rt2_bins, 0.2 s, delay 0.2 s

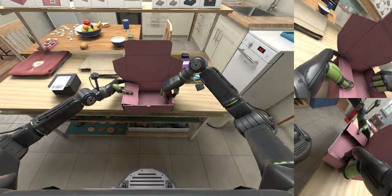R 488 -116 836, 3 -3 -100, -5 100 -3, 4, tips 15 30 124, 22 49 121, 5 49 120, -11 47 61, -22 42 51. L 541 95 865, 11 -94 -32, -97 -17 16, 96, tips 18 9 123, 23 -98 126, 6 -106 125, -10 -40 66, -22 -39 60. Base. Head 0 50. Camera 97 2 1302, 64 0 -77, 0 -100 0

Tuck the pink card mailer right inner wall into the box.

0 128 128 128 128 128 128 254 128 128 128 128 128 128 128 128 128 128 128 128 128 128 128 128 142 136 125 147 125 61 128 125 128 128 127 128 129 126 128 128 128 128 128 128 128 128 128 128 128 128
